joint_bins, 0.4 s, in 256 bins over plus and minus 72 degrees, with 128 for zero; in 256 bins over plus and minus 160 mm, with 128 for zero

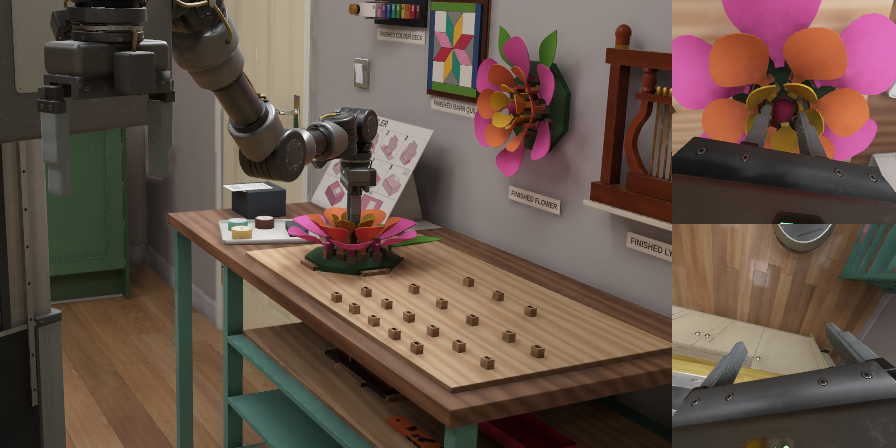R joints 124 36 -118 108 -75 24 159, 505 -278 1261, 0 0 -100, 0 100 0, 110. L joints -4 38 96 62 1 -100 -52, 23 825 946, 0 0 -100, -70 72 0, 35. Torso joints 927. Base. Camera 1203 -893 1432, -57 79 -23, 81 59 2

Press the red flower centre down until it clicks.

128 128 128 128 128 128 128 255 128 128 128 130 128 125 128 82 128 128 128 128
